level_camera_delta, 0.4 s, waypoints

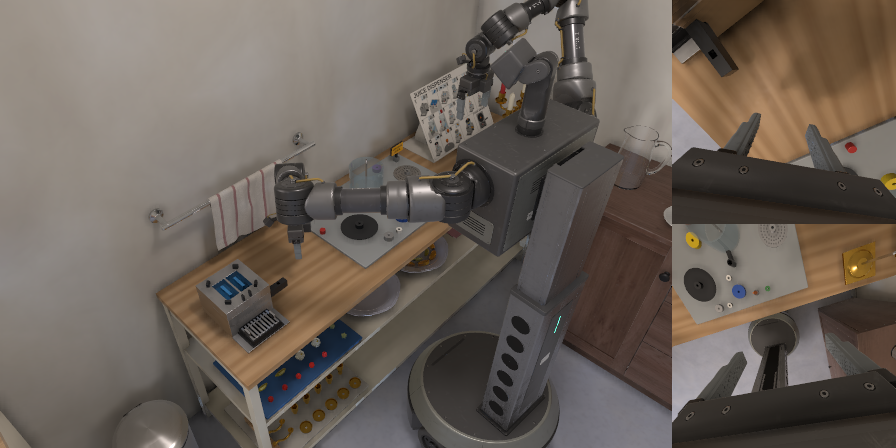R 403 917 1571, 0 100 0, 77 0 64, 110. L -165 1234 1282, 0 100 -1, -2 1 100, 63. Base. Camera 2094, -2 66 75, 100 4 0

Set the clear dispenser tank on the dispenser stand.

R500500500 L501500501500500500490 B500500414
